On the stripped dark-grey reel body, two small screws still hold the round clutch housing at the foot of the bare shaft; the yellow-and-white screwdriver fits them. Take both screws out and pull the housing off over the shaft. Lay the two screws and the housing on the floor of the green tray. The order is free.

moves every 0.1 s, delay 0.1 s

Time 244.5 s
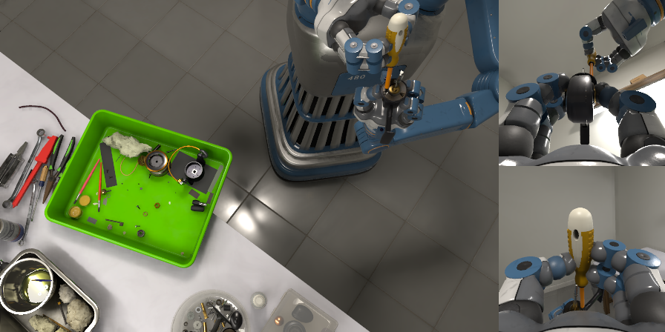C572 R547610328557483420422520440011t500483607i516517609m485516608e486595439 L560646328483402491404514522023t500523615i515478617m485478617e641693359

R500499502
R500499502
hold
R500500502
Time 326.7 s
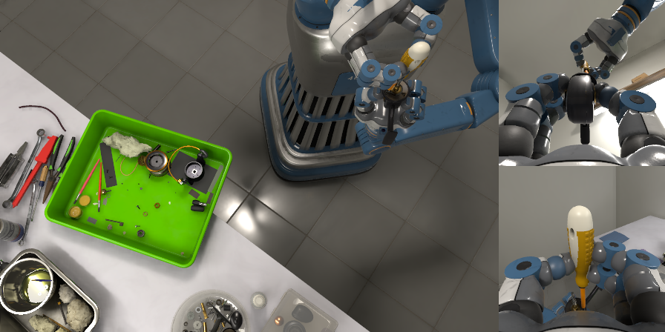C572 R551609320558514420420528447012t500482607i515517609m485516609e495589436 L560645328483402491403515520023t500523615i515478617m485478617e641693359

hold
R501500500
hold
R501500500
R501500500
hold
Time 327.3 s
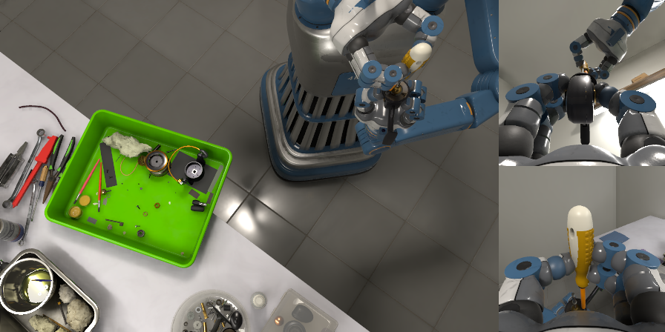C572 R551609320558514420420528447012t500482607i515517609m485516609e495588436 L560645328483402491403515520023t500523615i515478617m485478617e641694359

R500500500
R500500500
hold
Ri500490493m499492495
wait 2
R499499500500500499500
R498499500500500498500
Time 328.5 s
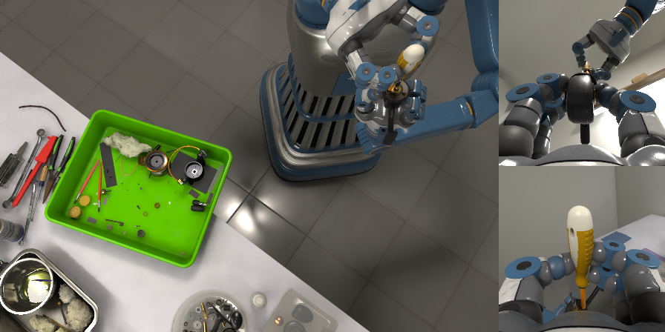C572 R549609319558511419422534448012t500482607i515517609m485516609e495589436 L560645328483402491403515520023t500523615i515478617m485478617e641694359

R495499501500502495500
R498499501500501497500
R499500500
hold
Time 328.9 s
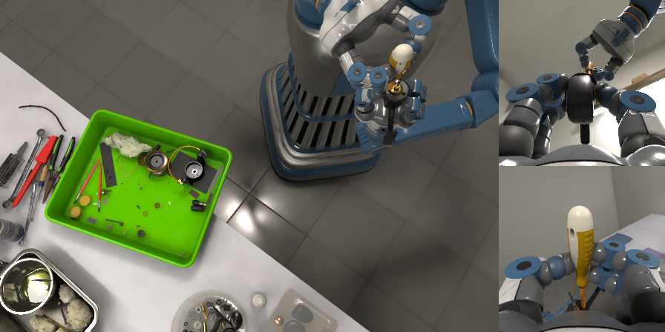C572 R548609320557507418423539450012t500482607i515517609m485516609e495589437 L560645328483402491403515520023t500523615i515478617m485478617e641693359

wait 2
R500500501
hold
R500500502
hold
R499500501
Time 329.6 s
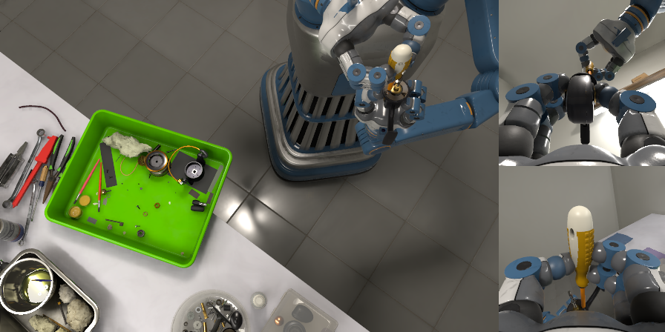C572 R548609320557507418423539450012t500482607i515517609m485516609e495589437 L560645328483402491403515520023t500523615i515478617m485478617e641693359

R499501500
hold
R500500500
R500500500 Li492513493
hold
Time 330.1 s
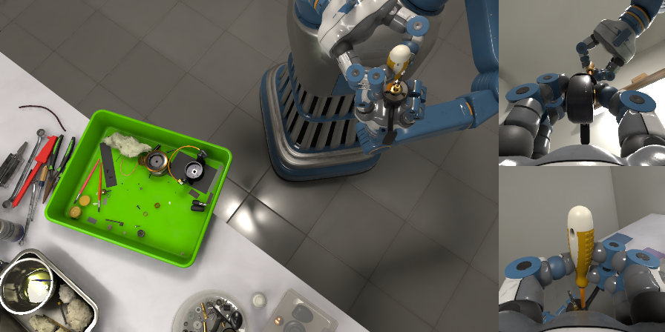C572 R547609320557507418423539450012t500482607i515517609m485516609e495589437 L560645328483402491403515520023t500523615i515478617m485478617e641694359

R499500500
R499500500
hold
R499500500
hold
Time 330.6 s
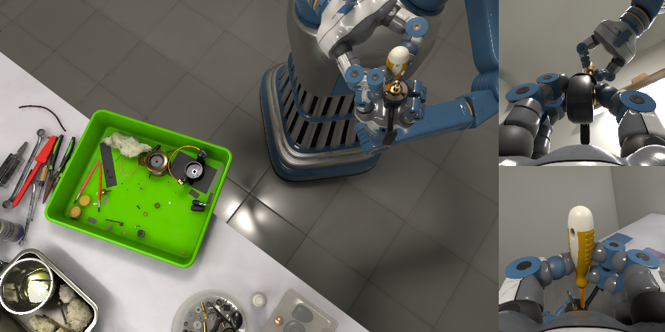C572 R547610319557507418423539450012t500482607i515517609m485516609e495589437 L560645328483402491403515520023t500523615i515478617m485478617e641694359

hold
R500500500
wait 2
R502500500500499502500e496502498
R504499500501498504500
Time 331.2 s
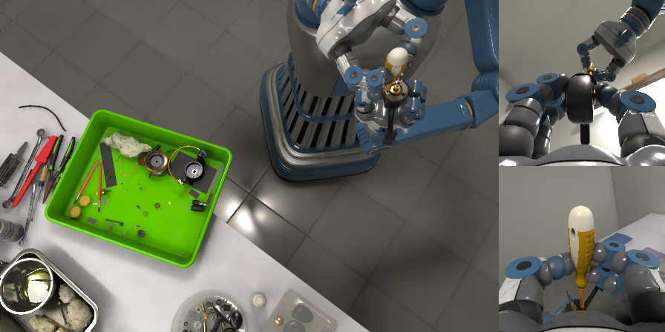C572 R547610319557507418423539450012t500482607i515518609m485516609e495589436 L560645328483402491403515520023t500523615i515478617m485478617e641694359

R504499500501498504500
R504499499500498504500
R504499499500498505500
R504499499501499505500
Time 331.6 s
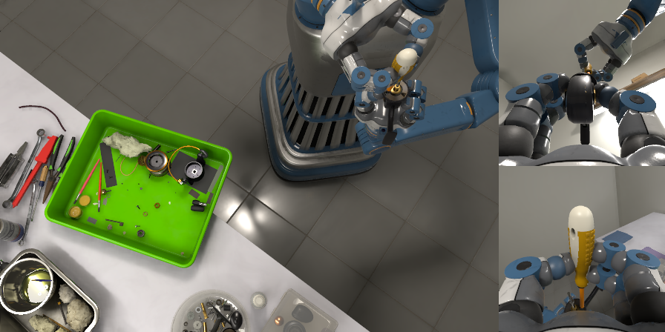C572 R549609319559512420422535447012t500482607i515518609m485516609e494589435 L560645328483402491403515520023t500523615i515478617m485478617e641694359

hold
hold
R500500500
hold
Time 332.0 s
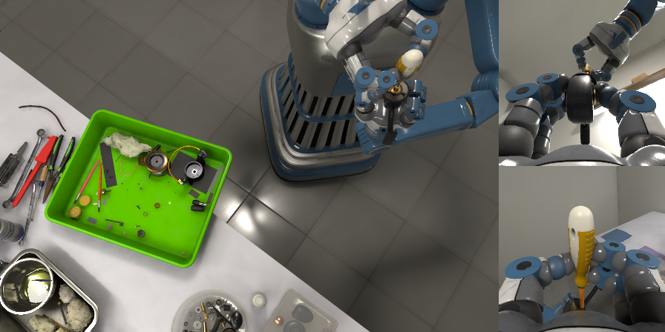C572 R549609318559514421421533447012t500482607i515518609m485516609e495589435 L560645328483402491403515520023t500523615i515478617m485478617e641694359

hold
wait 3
R501500501i500489492m500493495
hold
R501499501
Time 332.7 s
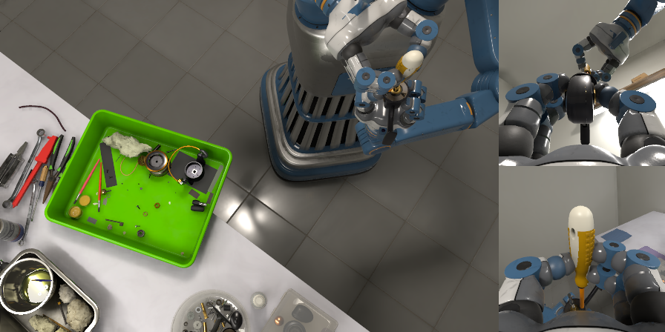C572 R550609318559515421421533447012t500482607i515518609m485516609e495589434 L560645328483402491403515520023t500523615i515478617m485478617e641694359

hold
R501499501
hold
hold
R500500501
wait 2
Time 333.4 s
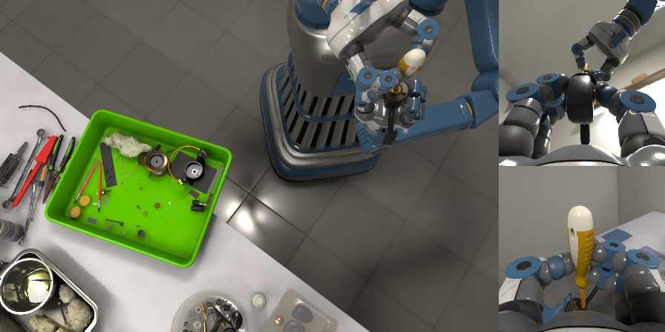C572 R550609319559514421421533447012t500482607i515517609m485516608e495589435 L560645328483402491403515520023t500523615i515478617m485478617e641694359

R500499503498500499500
R499500505496500499500
R498500508494501498500
R498500509492502498500e494505508
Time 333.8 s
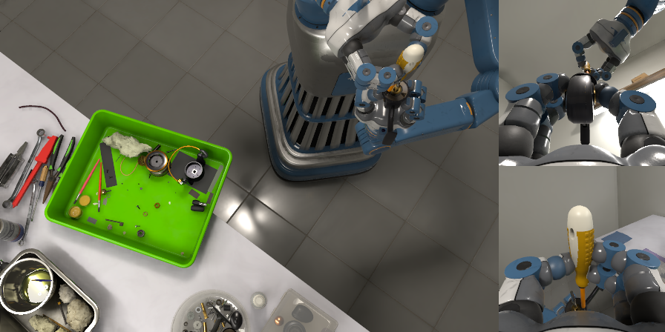C572 R550609320559510420422531446012t500482607i515517609m485516609e494589435 L560645328483402491403515520023t500523615i515478617m485478617e641694359

R497500508493502498500
R497500506495501499500 L500498500500501500500
R499500503497499499500 L500498499501507501500
R500500501498498499500 L501498499502514502500
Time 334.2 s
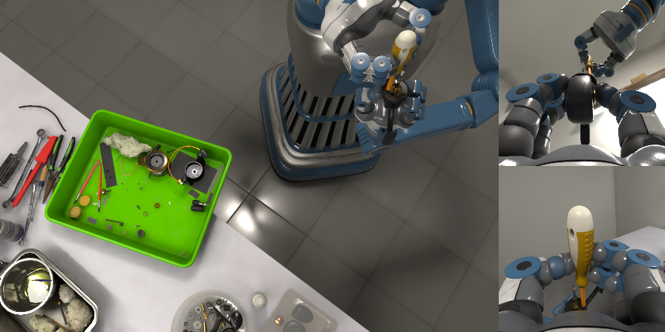C572 R549609323558501418421528445012t500482607i515517609m485516609e493591439 L560645327483402491404515522023t500523615i515478617m485478617e641694359

R500501500499496500500 L501499497505525502500
R500500500499494500500 L502499495507535503500
R500500500499492499500 L501499494508544504500
R500500500498491499500 L499499493509550504500
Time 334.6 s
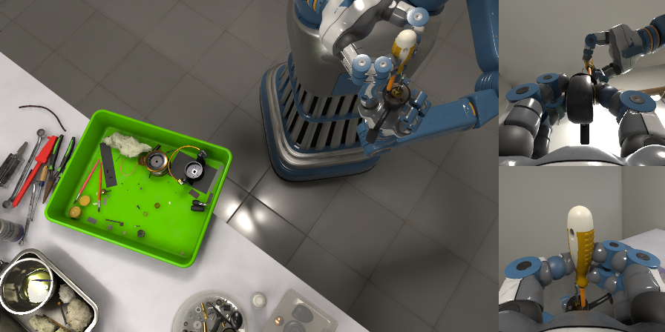C572 R549609323563499423426528439012t500482607i515517609m485516608e492591437 L560645326483402490422508562023t500523615i515478617m485478617e642691358

R500500500498491499500 L498499492509552505500
R500500501498491500500 L497499493510552505500
R500500501498491500500 L495499494510552504500
R500501501499491499500 L494500495510552504500
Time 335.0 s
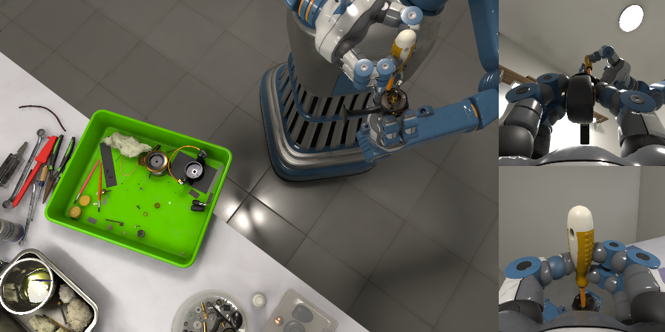C572 R549609323573497432435527429012t500482607i515517609m485516608e492590433 L559646322482402490489492599023t500523615i515478617m485478617e641686356

R500500500498491499500 L494500497510552505500
R500500500498490499500 L493500498510553505500
R500500500498490499500 L492500499510553505500
R500500500498491499500 L492500501510552504500
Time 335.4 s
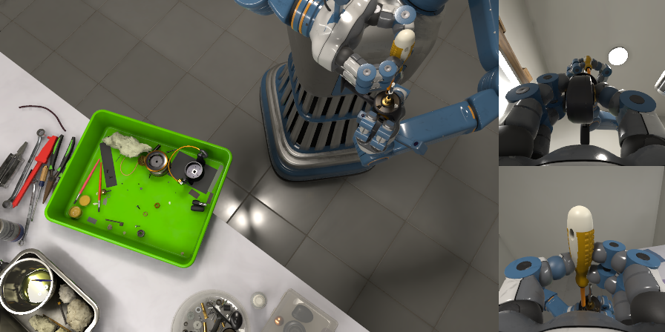C572 R548610323582494444447526419012t500482607i515517609m485516608e494588427 L556646321481402491564480574023t500523615i515478617m485478617e638683354

R501500500498491500500 L492499503510552504500
R501500500498491500500 L493499504510552505500
R500500500498491499500 L494499505510552505500
R500500500498491499500 L495498506510552504500
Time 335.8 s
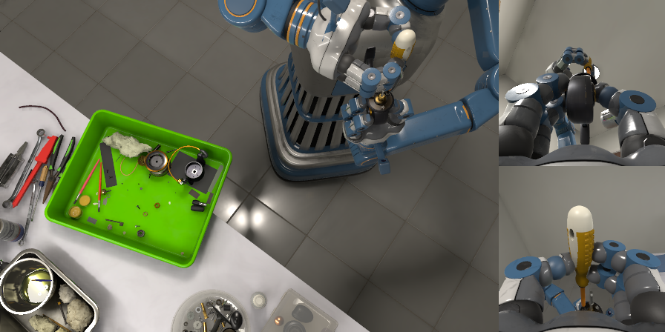C572 R549610323589492456459524412012t500482607i515517609m485516608e498586420 L553647322481402491598480503023t500523615i515478617m485478617e634681353

R500500500498491499500 L497498508509552504500
R500500500498491499500 L498498508509552504500
R500500500498491499500 L499498508510553504500
R501499500498491499500 L501497508510553504500
